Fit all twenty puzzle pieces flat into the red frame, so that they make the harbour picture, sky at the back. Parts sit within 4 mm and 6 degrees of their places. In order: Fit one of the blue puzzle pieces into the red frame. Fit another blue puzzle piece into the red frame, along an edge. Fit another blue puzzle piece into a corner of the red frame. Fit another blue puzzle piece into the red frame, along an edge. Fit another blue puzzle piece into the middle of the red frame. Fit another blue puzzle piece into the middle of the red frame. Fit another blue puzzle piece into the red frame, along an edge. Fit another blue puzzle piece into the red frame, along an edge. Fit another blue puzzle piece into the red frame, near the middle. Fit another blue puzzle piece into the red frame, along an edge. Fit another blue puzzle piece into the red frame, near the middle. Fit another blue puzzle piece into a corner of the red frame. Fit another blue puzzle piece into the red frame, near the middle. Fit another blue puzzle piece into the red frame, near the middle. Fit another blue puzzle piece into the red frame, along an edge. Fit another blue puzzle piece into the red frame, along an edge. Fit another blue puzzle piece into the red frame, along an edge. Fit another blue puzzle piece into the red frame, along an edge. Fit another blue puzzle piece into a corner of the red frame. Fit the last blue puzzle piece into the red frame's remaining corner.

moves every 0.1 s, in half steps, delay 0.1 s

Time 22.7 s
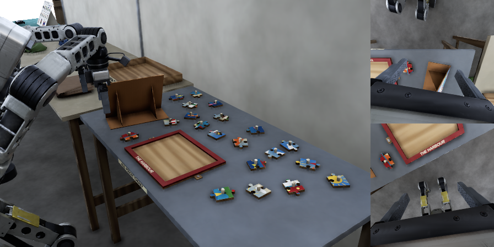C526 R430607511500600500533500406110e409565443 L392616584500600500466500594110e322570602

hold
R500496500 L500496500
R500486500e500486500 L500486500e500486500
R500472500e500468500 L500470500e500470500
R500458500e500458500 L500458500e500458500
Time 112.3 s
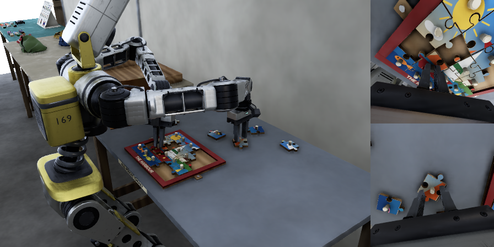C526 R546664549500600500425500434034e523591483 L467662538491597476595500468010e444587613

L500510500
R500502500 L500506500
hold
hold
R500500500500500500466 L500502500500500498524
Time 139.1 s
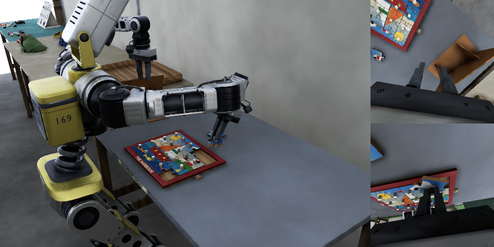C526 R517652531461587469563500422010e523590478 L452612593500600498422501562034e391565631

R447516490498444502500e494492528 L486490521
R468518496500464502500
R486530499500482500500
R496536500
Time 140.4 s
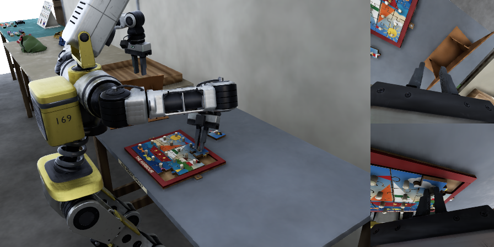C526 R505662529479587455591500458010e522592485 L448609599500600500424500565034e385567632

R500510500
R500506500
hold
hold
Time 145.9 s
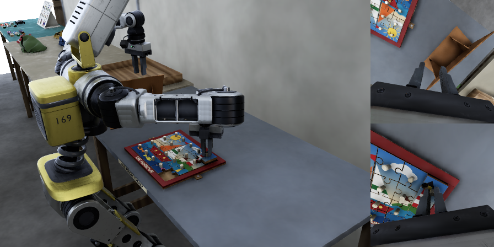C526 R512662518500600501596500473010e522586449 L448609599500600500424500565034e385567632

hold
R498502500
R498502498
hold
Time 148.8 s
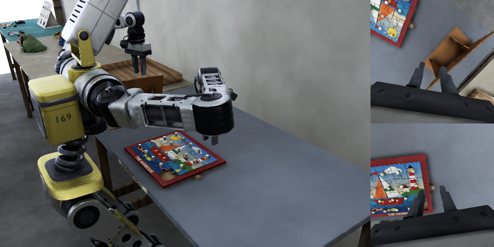C526 R514638500500600500563500423034e512580428 L448609599500600500424500565034e385566632

B500500499
B498500492
B494500480
B490500465
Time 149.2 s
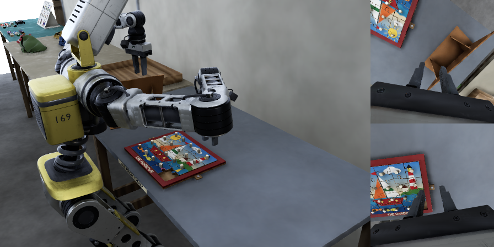C526 R514638499500600500562500422034e511580427 L449609598500600500425500566034e386566632

R498500498 L500500498 B487501452
L502500498 B485501442
B483501434
R500500498 B481501429
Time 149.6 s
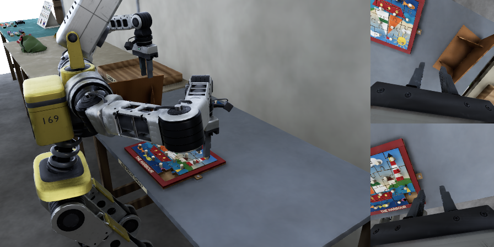C526 R506638480500600500550500413034e495580412 L457609588500600500436500577034e399566632

B480501427
B481501429
B483501434
B485501441
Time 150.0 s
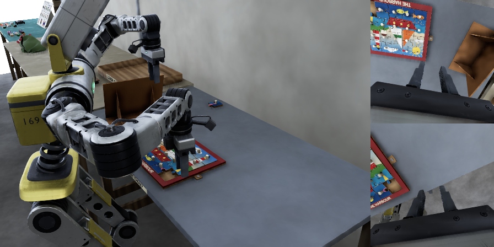C526 R488638453500600500527500404034e457580388 L467609570500600500456500590034e423566626

B487501451
R500500502 B490501464
B494500478
R502500502 L500500502 B498500490
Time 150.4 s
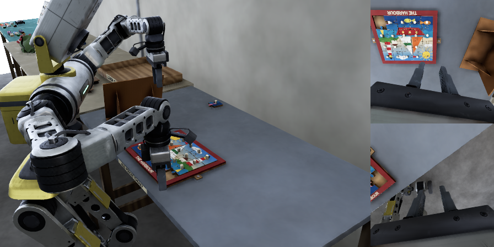C526 R477638443500600500516500401034e441580382 L469609561500600500466500594034e431566622

L500500502 B500500487
B500500472
L500500498 B500500454
B500500443
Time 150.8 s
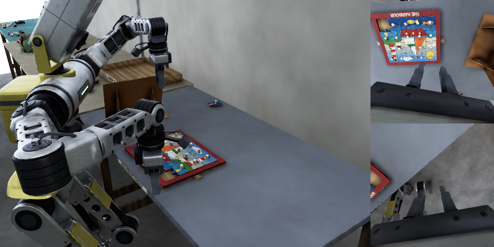C526 R473638438500600500510500400034e434580379 L473609556500600500473500596034e437566620

B500500439
R498500500 B500500444
L500500500 B500500456
R500500500 B500500473
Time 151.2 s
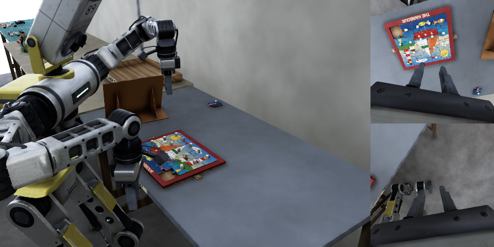C526 R461638424500600500493500400034e412580374 L481609541500600500490500599034e457566610

hold
R504500502 L500500504
hold
L500500500
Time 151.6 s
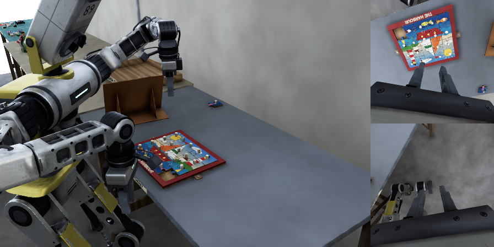C526 R459638422500600500490500401034e406580373 L482609539500600500493500600034e462566606

hold
hold
hold
L510510525500510502500
L522522552500522504500
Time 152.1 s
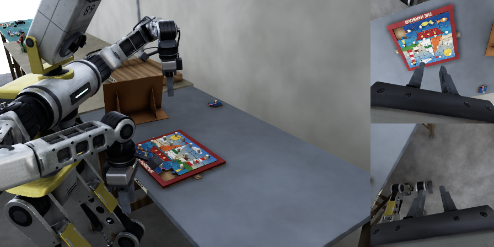C526 R459638422500600500490500401034e406580373 L482609538500600500493500600034e462566607

L532532579500530506500
L539538595502538506500
L543542603502542506500
L544544605502544506500
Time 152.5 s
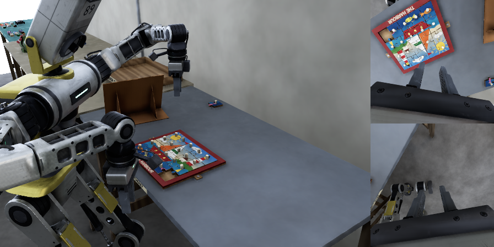C526 R459638422500600500490500401034e406580373 L489616554496600500514500599034e455575615

L544544605504544506500
L544542605506542506500
L544542605506542506500
L544542605504542504500
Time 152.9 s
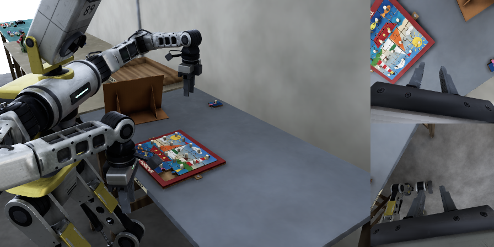C526 R459638422500600500490500401034e406580373 L499625577492600504545501589034e448583620

L546542606504544504500e494502502
L546542606506544504500
L547542604506542502500
L544544605508542503500
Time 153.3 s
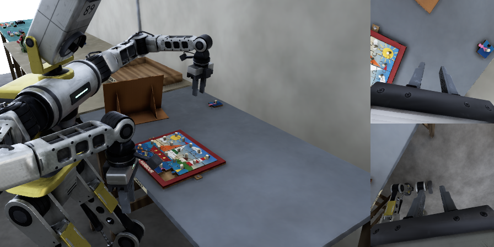C526 R459638422500600500490500401034e406580373 L508634600489599509571501570034e447584620

L546542606508544503500
L549542604508544503500
L549542604508544501500
L547544602508542501500e542502475
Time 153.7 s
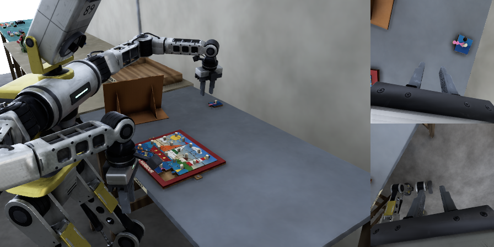C526 R459638422500600500490500401034e406580373 L518644623490598517589501545034e452585618

L543546595508540501500
L540546583506538498500
L532540558504528498500
L522530534504518498500
